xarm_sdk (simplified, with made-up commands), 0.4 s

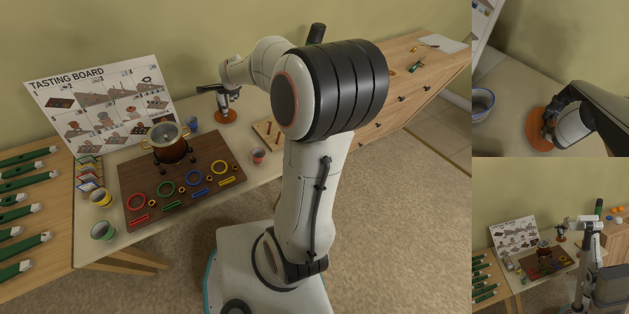R 679 85 41, 0 0 -100, 100 4 0, 14, tips 21 44 176, 33 76 178, 9 82 178, -14 57 84, -30 57 76. Base. Camera 13 145 614, 57 -10 -82, -17 -99 0
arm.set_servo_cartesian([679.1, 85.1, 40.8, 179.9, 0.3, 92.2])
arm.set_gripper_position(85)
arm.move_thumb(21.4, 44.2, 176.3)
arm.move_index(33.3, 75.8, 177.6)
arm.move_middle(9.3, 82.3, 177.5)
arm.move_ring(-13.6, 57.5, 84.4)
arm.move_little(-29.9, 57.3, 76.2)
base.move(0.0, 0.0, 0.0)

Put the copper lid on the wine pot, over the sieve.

arm.set_servo_cartesian([660.6, 79.2, 72.1, 180.0, 0.3, 92.2])
arm.set_gripper_position(2)
arm.move_thumb(22.3, 54.2, 174.0)
arm.move_index(32.3, 71.5, 175.9)
arm.move_middle(9.1, 76.8, 175.6)
arm.move_ring(-14.1, 59.7, 80.1)
arm.move_little(-30.0, 58.4, 73.3)
base.move(0.0, -0.2, 0.0)
